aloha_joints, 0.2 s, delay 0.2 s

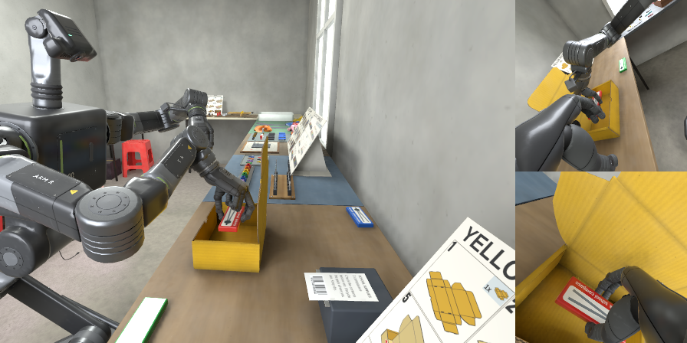R joints 83 18 -73 106 41 -100 77, 514 -1 85, 0 0 -100, 100 -2 0, 42, tips 16 14 125, 24 72 125, 6 72 125, -11 43 56, -22 42 51. L joints 87 77 -58 129 115 -63 -19, 369 193 194, 6 -16 -99, -34 93 -17, 60, tips 15 -9 124, 23 -84 126, 6 -84 125, -10 -40 66, -21 -39 59. Torso joints 191. Base. Camera 631 -732 421, -7 96 -28, 100 7 0
[1.515, 1.350, -1.016, 2.244, 2.009, -1.093, -0.335, 0.63, 0.015, -0.009, 0.124, 0.023, -0.084, 0.126, 0.006, -0.084, 0.125, -0.010, -0.040, 0.066, -0.021, -0.039, 0.059, 1.446, 0.307, -1.267, 1.850, 0.714, -1.746, 1.340, 0.44, 0.016, 0.014, 0.125, 0.024, 0.072, 0.125, 0.006, 0.072, 0.125, -0.011, 0.043, 0.056, -0.022, 0.042, 0.051, 0.191, 0.000, 0.000, 0.000]

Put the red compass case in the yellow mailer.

[1.516, 1.351, -1.014, 2.244, 2.011, -1.094, -0.335, 0.63, 0.015, -0.009, 0.124, 0.023, -0.084, 0.126, 0.006, -0.084, 0.125, -0.010, -0.040, 0.066, -0.021, -0.039, 0.060, 1.346, 0.324, -1.354, 1.829, 0.601, -1.641, 1.375, 0.29, 0.018, 0.040, 0.119, 0.023, 0.059, 0.123, 0.006, 0.060, 0.121, -0.010, 0.043, 0.056, -0.021, 0.041, 0.052, 0.191, 0.000, 0.000, 0.000]
